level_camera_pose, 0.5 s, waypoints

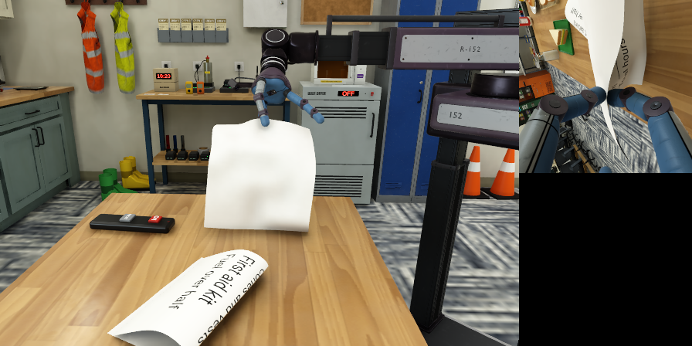R 19 154 814, -8 63 -78, 56 67 48, 69, tips 0 -8 146, 6 6 145, -96 55 128. Camera 1260, 0 31 95, 100 -1 0
R505539454492563422556567548069t500500500i500500500m500500500

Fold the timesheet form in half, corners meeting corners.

R506534470492556418554572543054t500504498i498496498m499500500
